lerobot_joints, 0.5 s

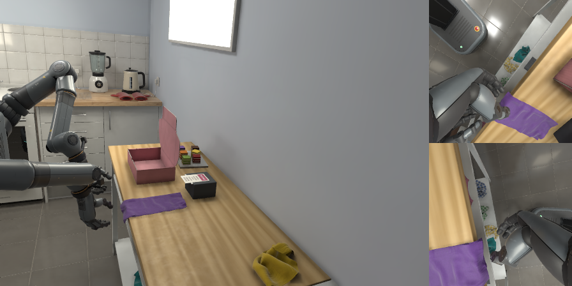R joints 87 72 -95 114 -98 52 9, 523 -97 830, 57 61 -56, -23 -53 -82, 42, tips 17 18 123, 26 76 125, 6 77 125, -15 77 121. L joints 126 53 -126 140 60 -49 -64, 498 55 887, 91 -7 -41, 41 -4 91, 34, tips 17 -21 124, 26 -72 125, 6 -72 125, -15 -72 121. Torso joints 539. Base. Camera 672 -1138 1478, 21 92 -32, 98 -19 9
{"right_j1.pos": 86.6, "right_j2.pos": 72.0, "right_j3.pos": -94.7, "right_j4.pos": 114.0, "right_j5.pos": -98.3, "right_j6.pos": 51.7, "right_j7.pos": 9.0, "right_grip.pos": 44, "right_thumb_x.pos": 16.8, "right_thumb_y.pos": 17.9, "right_thumb_z.pos": 123.5, "right_index_x.pos": 26.2, "right_index_y.pos": 76.1, "right_index_z.pos": 124.7, "right_middle_x.pos": 5.6, "right_middle_y.pos": 77.0, "right_middle_z.pos": 124.7, "right_ring_x.pos": -15.2, "right_ring_y.pos": 76.5, "right_ring_z.pos": 121.3, "left_j1.pos": 125.9, "left_j2.pos": 52.5, "left_j3.pos": -126.5, "left_j4.pos": 139.6, "left_j5.pos": 60.0, "left_j6.pos": -49.3, "left_j7.pos": -64.2, "left_grip.pos": 36, "left_thumb_x.pos": 16.8, "left_thumb_y.pos": -21.4, "left_thumb_z.pos": 123.8, "left_index_x.pos": 25.8, "left_index_y.pos": -72.1, "left_index_z.pos": 124.8, "left_middle_x.pos": 5.6, "left_middle_y.pos": -72.0, "left_middle_z.pos": 124.7, "left_ring_x.pos": -14.8, "left_ring_y.pos": -72.3, "left_ring_z.pos": 121.2, "t1.pos": 538.6, "forward.pos": 0.0, "left.pos": 0.0, "turn_left.pos": 0.0}

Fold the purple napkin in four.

{"right_j1.pos": 81.4, "right_j2.pos": 70.2, "right_j3.pos": -92.7, "right_j4.pos": 116.4, "right_j5.pos": -114.4, "right_j6.pos": 44.6, "right_j7.pos": 38.1, "right_grip.pos": 36, "right_thumb_x.pos": 16.8, "right_thumb_y.pos": 20.9, "right_thumb_z.pos": 123.1, "right_index_x.pos": 26.0, "right_index_y.pos": 74.4, "right_index_z.pos": 124.1, "right_middle_x.pos": 5.6, "right_middle_y.pos": 75.9, "right_middle_z.pos": 124.2, "right_ring_x.pos": -15.2, "right_ring_y.pos": 73.0, "right_ring_z.pos": 121.3, "left_j1.pos": 115.0, "left_j2.pos": 44.5, "left_j3.pos": -128.0, "left_j4.pos": 133.5, "left_j5.pos": 42.4, "left_j6.pos": -52.4, "left_j7.pos": -53.1, "left_grip.pos": 35, "left_thumb_x.pos": 16.8, "left_thumb_y.pos": -21.1, "left_thumb_z.pos": 123.8, "left_index_x.pos": 25.9, "left_index_y.pos": -71.6, "left_index_z.pos": 124.8, "left_middle_x.pos": 5.6, "left_middle_y.pos": -72.6, "left_middle_z.pos": 124.7, "left_ring_x.pos": -14.9, "left_ring_y.pos": -72.8, "left_ring_z.pos": 121.2, "t1.pos": 538.6, "forward.pos": 0.1, "left.pos": 0.0, "turn_left.pos": 0.0}
